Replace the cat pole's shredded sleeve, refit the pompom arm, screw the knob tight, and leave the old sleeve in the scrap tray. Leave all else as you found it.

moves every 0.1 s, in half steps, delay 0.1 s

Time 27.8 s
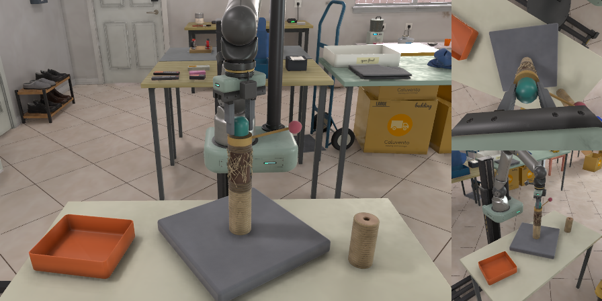C525 R508587460500600500580500560040e518507547

R500498500500392500500
R500498500500392500500
R500498500500392500500
R500498500500392500500
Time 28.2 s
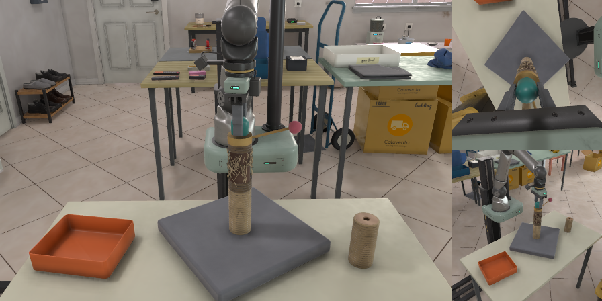C525 R508587460500600500509500600040e515507547

R500498500500392500500
R500498500500392500500
R500498500500392500500
R500498500500392500500
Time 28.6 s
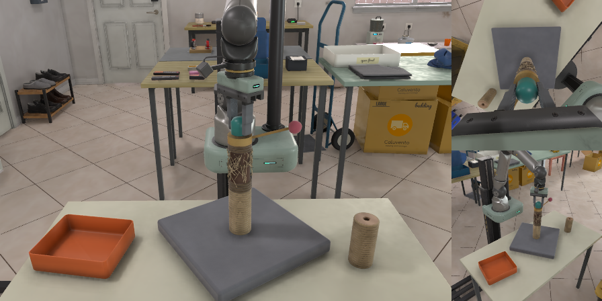C525 R508587460500600500433500574040e514507547

R500498500500392500500
R500498500500392500500
R500496500500392500500
R500498500500392500500
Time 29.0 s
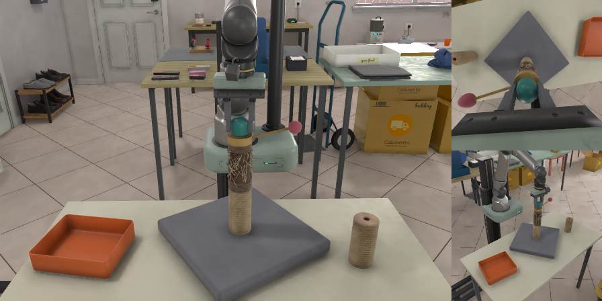C525 R508586460500600500400500500040e512507548

R500500500500392500500
R500500500500392500500
R500500500500392500500
R500500500500392500500
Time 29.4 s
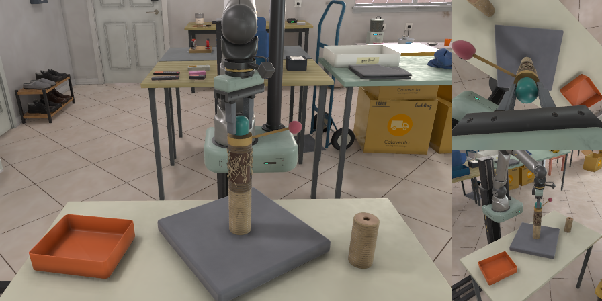C525 R508586460500600500433500426040e511507548

R500498500500392500500
R500498500500392500500
R500498500500392500500e503500502
R500500500500392500500
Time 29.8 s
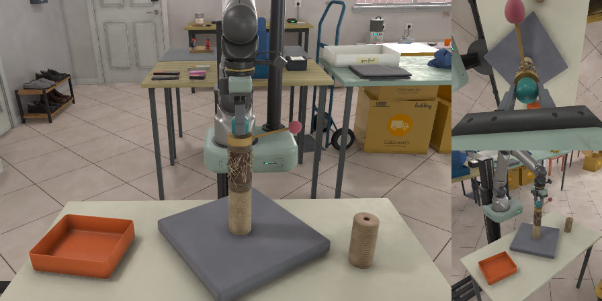C525 R508586460500600500509500400040e510507548

R502500501500392500500
R498500499500392500500
R500498500498392499500
R500498500498392499500
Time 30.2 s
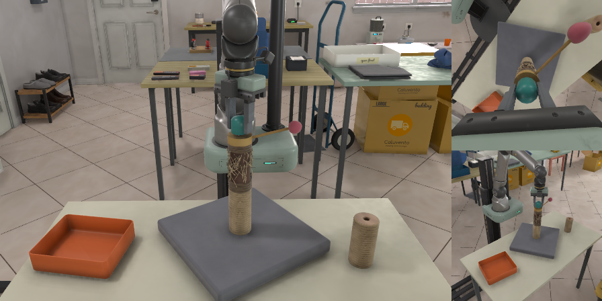C525 R508586460500600500580500440040e510507548

R500500500500410500500e488500500
R500502500502448501500e476500497
R500500500500478500500e466500497
R500500500501488498500e463502498
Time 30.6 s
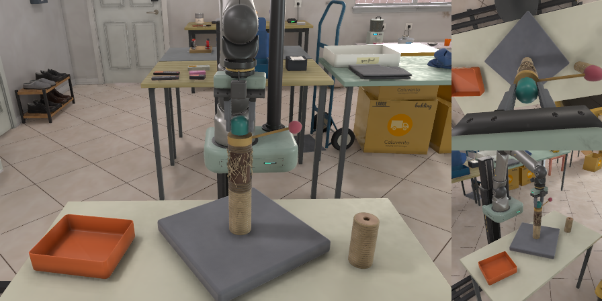C525 R508586460499600500600501490040e507507548

R500500500501488498500e464504496
R501498498500488500500e463502498
R502498501500488500500e463504498
R502500501500488500500e463504498
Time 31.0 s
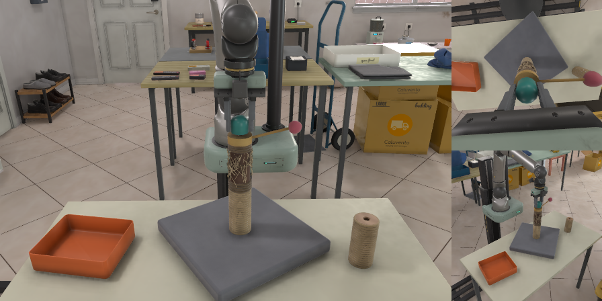C525 R508586460500600500600500499040e499507547

R500500500500486500500e464506496
R500500500500486500500e464506496
R500500500500488500500e465508495
R502498501500488500500e467508496
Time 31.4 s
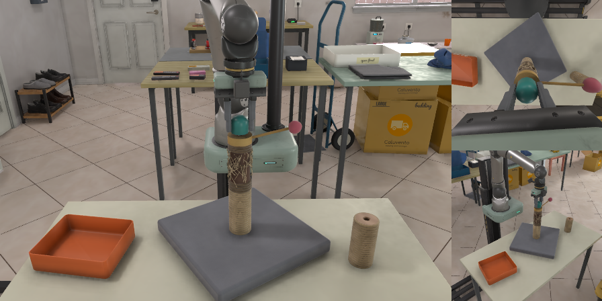C525 R508586460500600500600500510040e491508546

R502500501500488500500e468510494
R500500500498490499500e470510495
R500498500498494499500
R500498500
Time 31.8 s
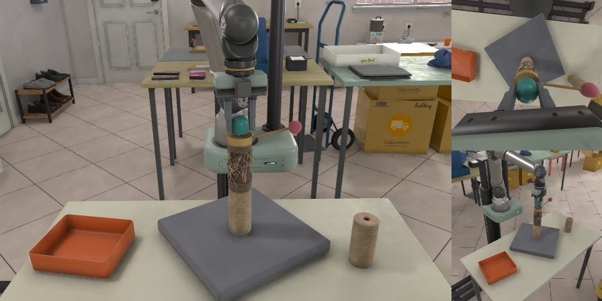C525 R508586460500600499598500518040e484510546

hold
hold
hold
R500498500500500500505
R500486500e489502498
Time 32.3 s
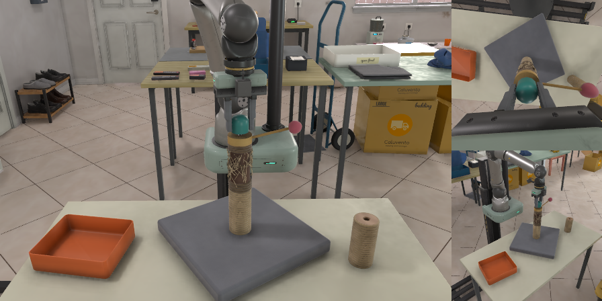C525 R508586460500600499598500518040e483510546

R497474501e479506496
R481476500501506498500e474508500
R464484501503514499500e469510504
R435498501500528500500e457512508
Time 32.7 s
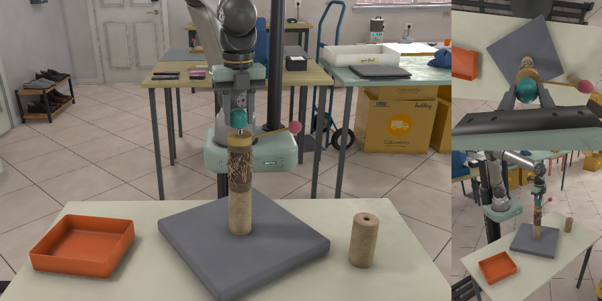C525 R506582460500600500599500516040e479511546

R414514505500542500500e463508517
R410536507500552500500
R421558509500556500500
R438578513500556500500
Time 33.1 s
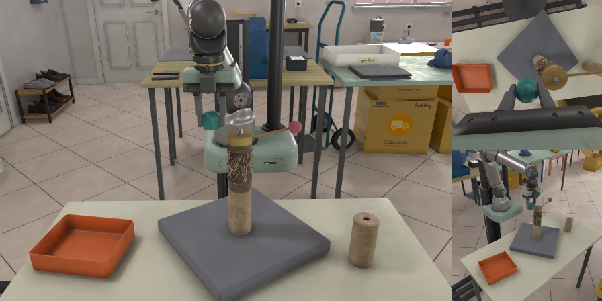C525 R490585461500600500599500486040e473513549

R453590515499556502500
R467596515499552502500
R479600515500550500500
R486602515500548500500
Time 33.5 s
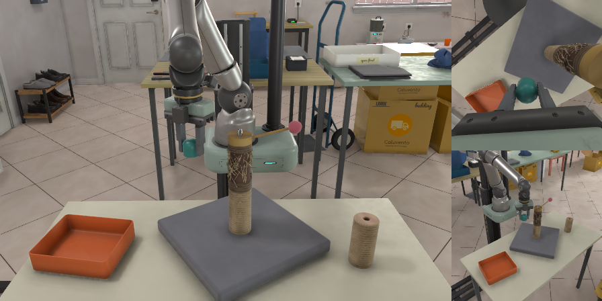C525 R478604464500600500585500447040e471514549

R493602515499544502500
R498602515499542502500
R502602515500542500500
R505598515500540500500
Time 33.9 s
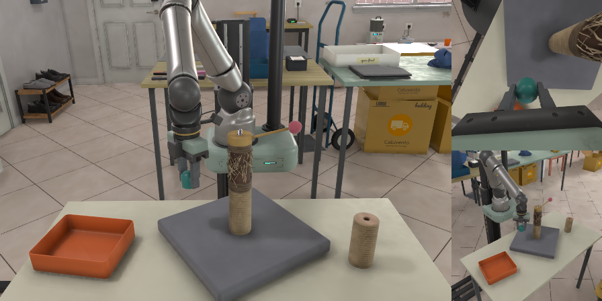C525 R476628467500600500561500421040e468517541

R509592513500534500500
R508574510500526500500
R505554508500516500500
R502536504
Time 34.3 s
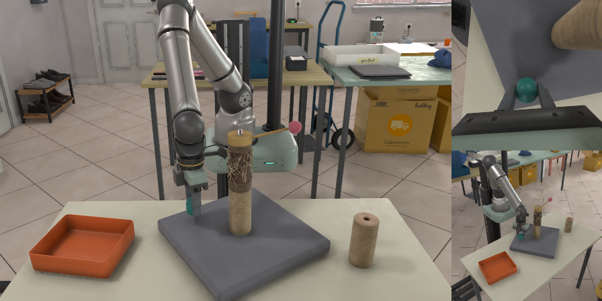C525 R478648470500600500538500408040e466523531

R502526501500502500500
R500514500
hold
hold
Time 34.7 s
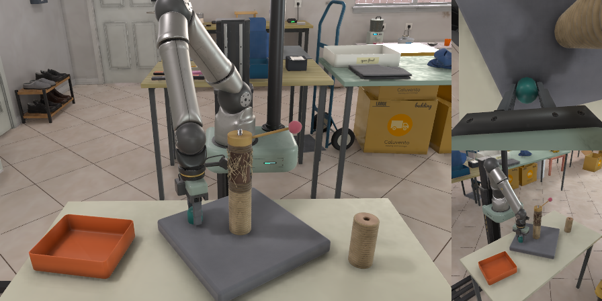C525 R478654471500600500535500406040e466526527

R500502500500500500540
R500502500500500500540
R501502498500500500529
hold
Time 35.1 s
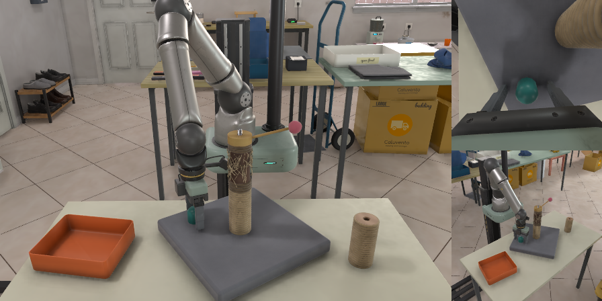C525 R478654471500600500535500406080e466526527

R500492500
R500478500
R500454500499502502500
R498428499500506500500
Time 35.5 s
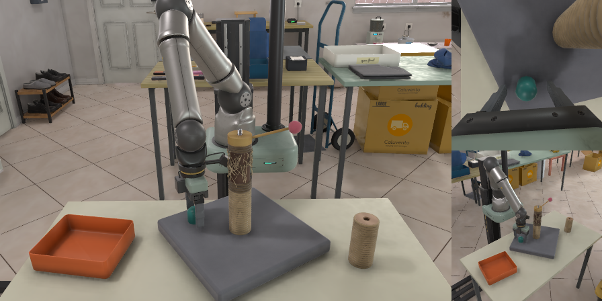C525 R478651471500600500534500406081e466525528

R500408500500512500500
R503400499500522500500
R508398498500528500500
R512398496501528498500
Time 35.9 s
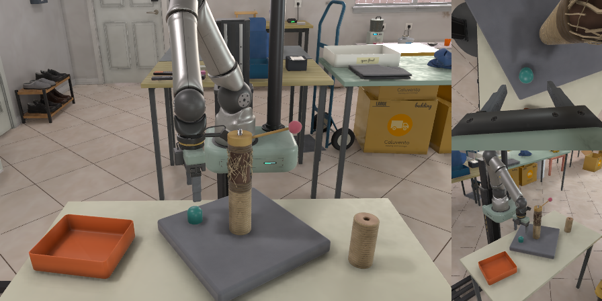C525 R479630470499600500522500403081e473516540

R516400494501528498500
R521402492500530500500
R531404489500530500500
R539406487501530498500
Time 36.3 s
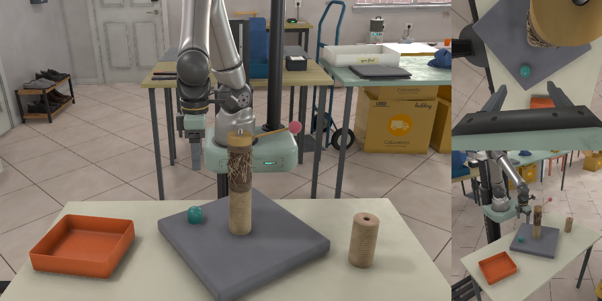C525 R483607469499600499500499400081e485509549

R546412484501532498500
R555416480502532501500
R562424478502530501500
R567432476500528500500
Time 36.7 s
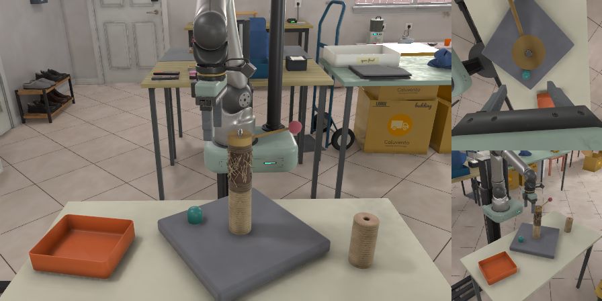C525 R494588465499600500476500403081e494506553

R563448479498526499500
R552470481501522498500
R533494485501516498500
R517514492500512500500
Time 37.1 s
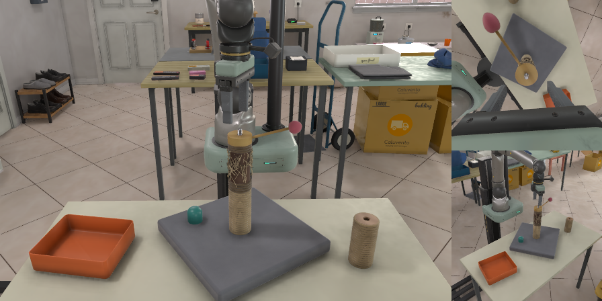C525 R507578460500600500457500410081e495507549

R506516499500508500500
R500510500
hold
hold
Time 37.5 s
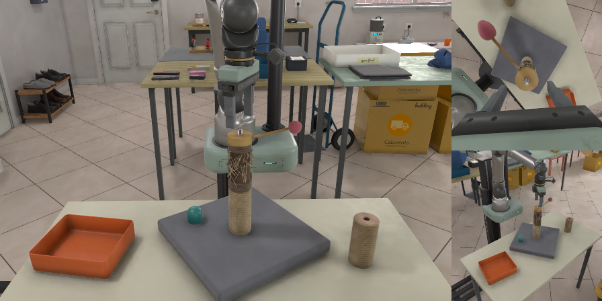C525 R508581460500600500454500411081e495507548

hold
R500510500500500500493
R500524500
R500540500
R500548500e485504490
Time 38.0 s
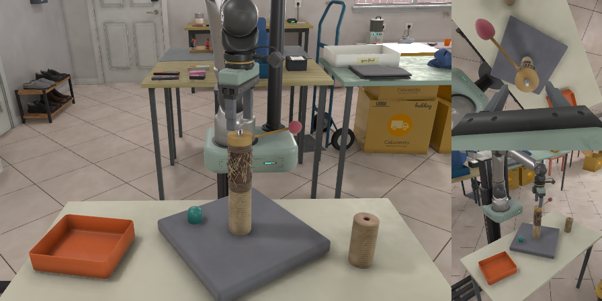C525 R508583460500600500454500411074e495508547

R500542500
R500528500
R503512499
R500504500
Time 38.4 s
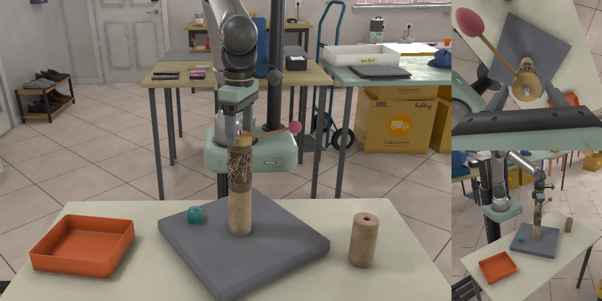C525 R508592460500600500454500411074e492508545

hold
R500500500500500500460
R500500500500500500460
R500500500500500500460
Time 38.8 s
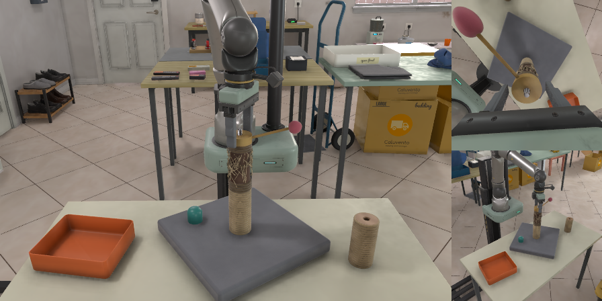C525 R508593460500600500454500411065e492508545

R500500500500500500490
R502498501500500500490
R500490500500500500490
R500478500
R500464500
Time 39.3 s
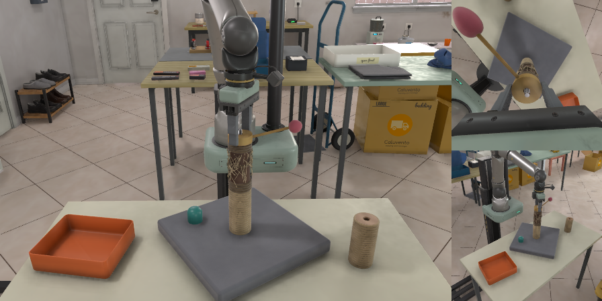C525 R508592460500600500454500411056e492508545

R500454500
R500460500
R500474500
R500488500
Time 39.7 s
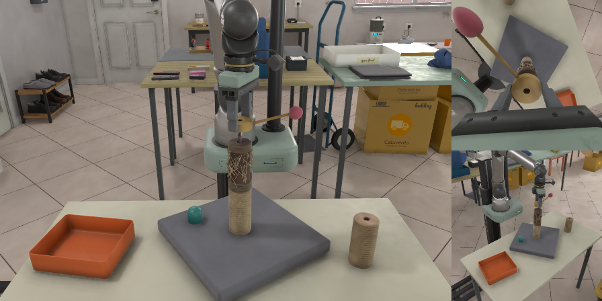C525 R508583460500600500454500411056e494507548

hold
hold
hold
R499496513500500500505
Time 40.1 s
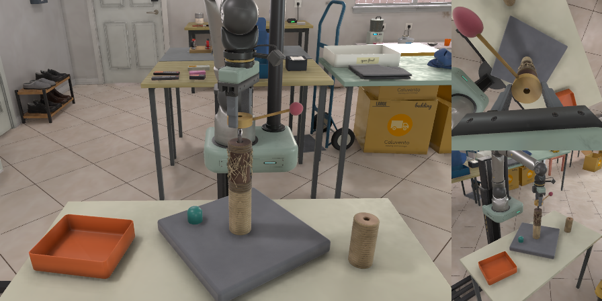C525 R508582460500600500454500411056e494507548

R494494532500502500500
R489500559500504500500
R484512577500506500500
R485536583500508500500
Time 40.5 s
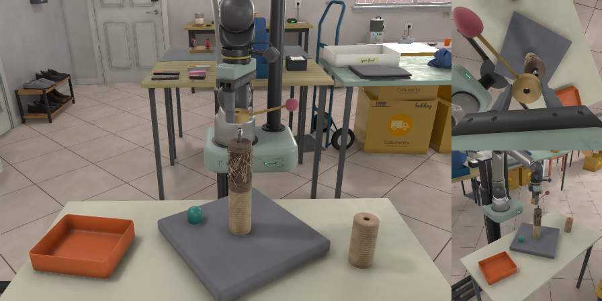C525 R506582469500600500452500412056e500505556

R486562574500510500500
R487582558500510500500
R490592546500508500500
R493598533502508501500
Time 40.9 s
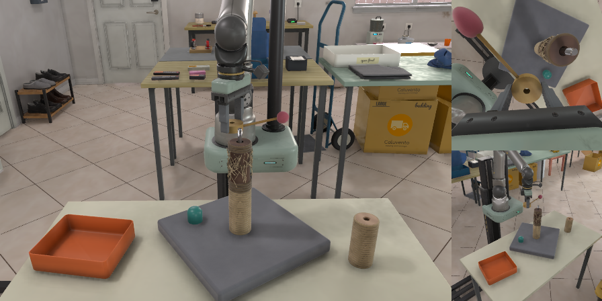C525 R503599485500600500445500416056e513504568

R496600526502508501500
R496600517500506500500
R497600512498506499500
R498602511500506500500e426516434
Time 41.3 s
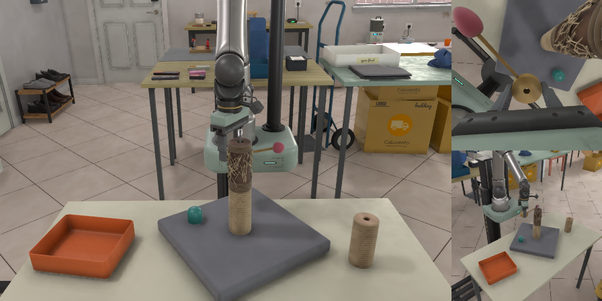C525 R502619490500600500441500419056e506504562

R499602509500506500500
R500600504498506499500
R501594503500504500500
R502574501500504500500
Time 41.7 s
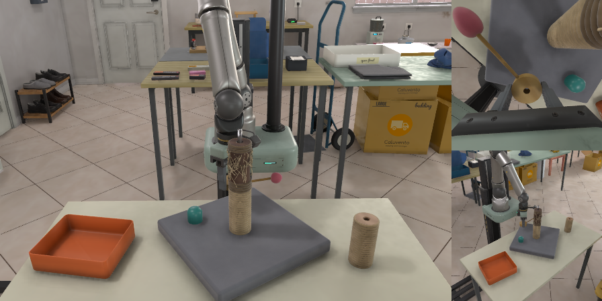C525 R502642491500600500438500422056e490509545

R502554501
R500536500
R498526499
R500514500
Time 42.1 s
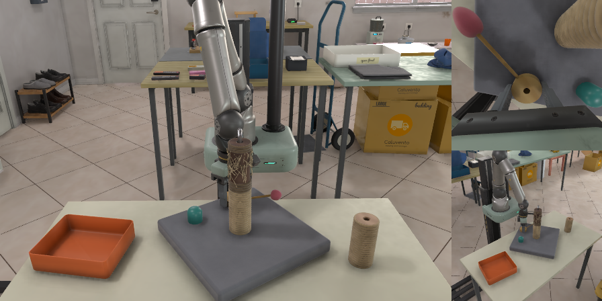C525 R502654491500600500437500423056e486515531

R500504500
hold
hold
R500502500500500500525
hold
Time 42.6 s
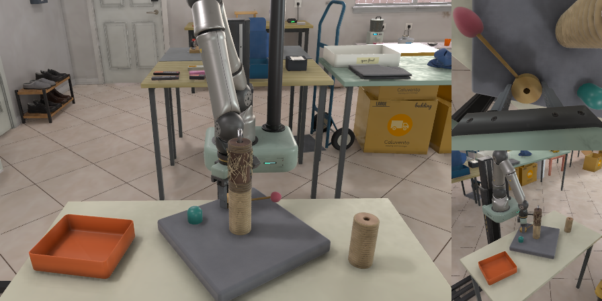C525 R502654491500600500437500423056e486516531

hold
hold
R498492499
R498478499
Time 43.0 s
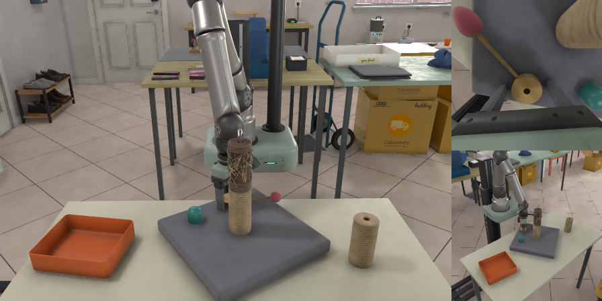C525 R502654491500600500437500423081e486516530

R500454500500506500500
R501426498498516499500
R499406497497526498500
R502400494495534497500
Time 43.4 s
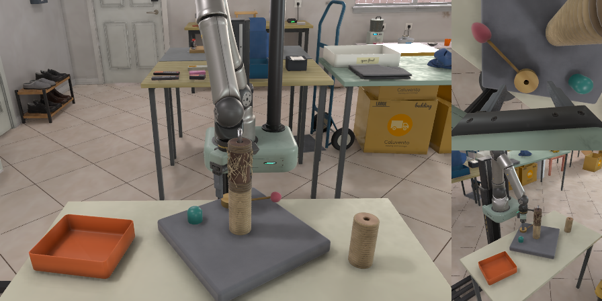C525 R502641491501600499430500428081e488511541

R505398489496538495500
R505398482496540495500
R506398475495542497500
R509400468493544496500
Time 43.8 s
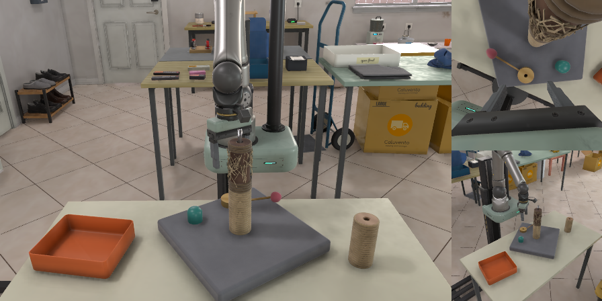C525 R503619488503600495412500452081e504504560

R511406457493544496500
R510410447494544498500
R512416439494544498500
R515422431494542498500
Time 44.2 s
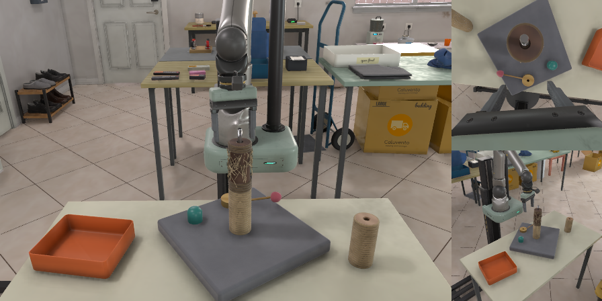C525 R506598478501599488401500484081e512504568

R513440430494538498500
R511462438496534500500
R507486455494526501500
R504510472494518501500
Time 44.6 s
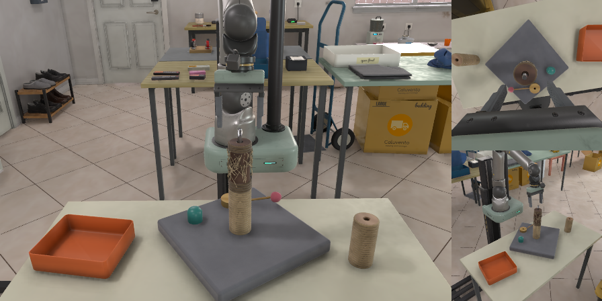C525 R508586463498599484401500514081e504504559

R501518487497512501500
hold
hold
hold
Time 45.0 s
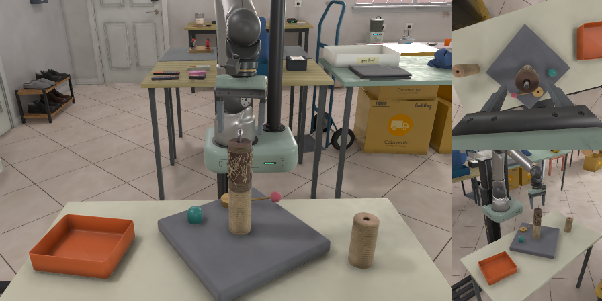C525 R508588461496599483402500519081e502505557

hold
hold
R499500502
R497500501
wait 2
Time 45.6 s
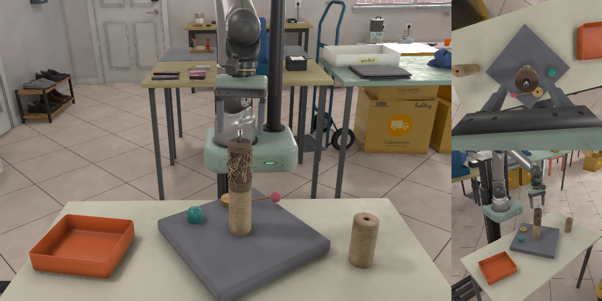C525 R508588461496598483402500519081e502505558

hold
R501510498500500500494
R500522496
R499534494e477504483
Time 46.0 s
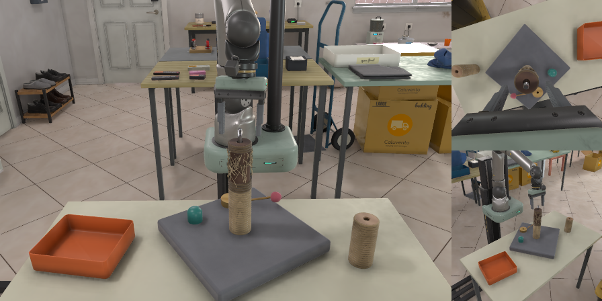C525 R508590461497598483402500519075e502505557

R499544494
R498550492
R501548491
R500536493
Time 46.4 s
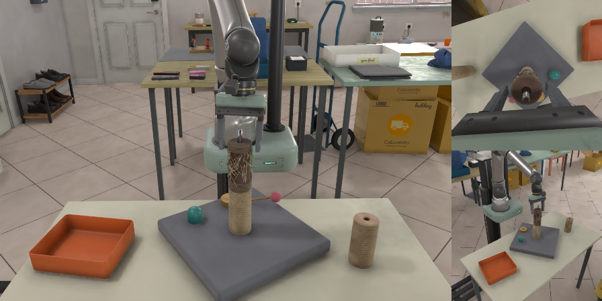C525 R508600459496599483402500519075e497506552

R499524497
R498512499
R500504500
hold
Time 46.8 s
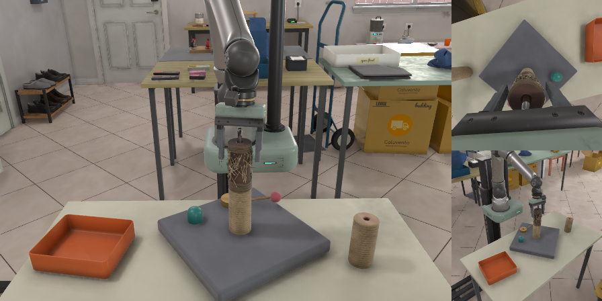C525 R508605459496599483402500519075e494507549

R500500500500500500460
R501500498500500500460
R501500498500500500460
R500500500498500499490
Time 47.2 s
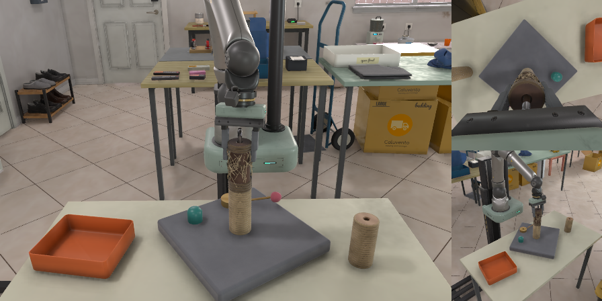C525 R508605459496599483402500519055e494507548

R500498500498500499490
R500486500500500500490
R500470500
R500448500
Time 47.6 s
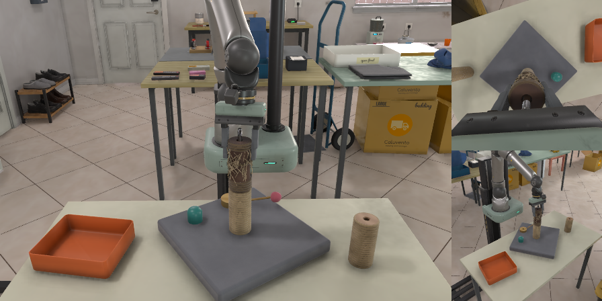C525 R508603459497598483402500519055e495507549

R500430500
R500420500
R500418500
R498418499
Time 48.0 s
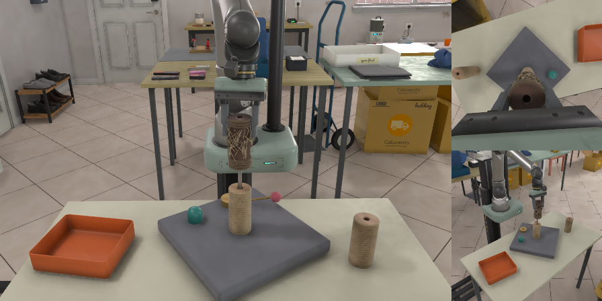C525 R508587459497598483402500519055e499505555

R498420499
R500422500
R500426500
R500444500
